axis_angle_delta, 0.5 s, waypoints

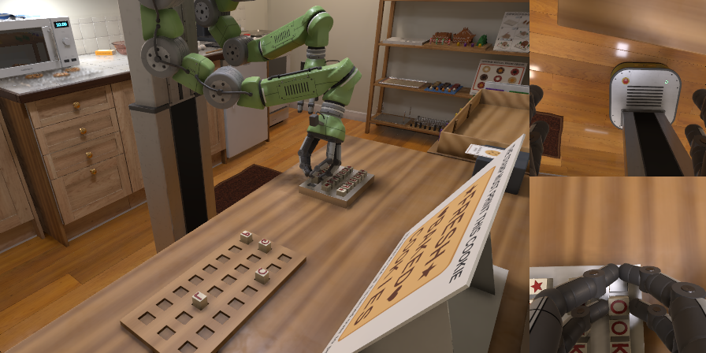R 481 -163 53, -8 -46 -88, -99 16 0, 0, tips 18 -5 146, 18 8 146, -18 17 147, -18 -16 146. L 344 182 127, 0 0 -100, 0 -100 0, 126, tips 18 74 147, 18 -74 147, -18 -74 147, -18 74 147. Base. Camera 773 -978 486, -42 78 -46, 89 46 -2

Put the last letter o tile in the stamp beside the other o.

right position: -0.1 0.1 -0.7; rotation: 0.27 -0.66 0.70 0.1; thumb: 0.0 0.2 -0.1; index: 0.0 -0.3 -0.1; middle: 0.0 -0.5 -0.2; ring: 0.0 0.6 -0.2
left position: 0.0 0.0 0.0; rotation: 0.64 -0.77 -0.01 0.1
base: 0.0 0.0 0.0
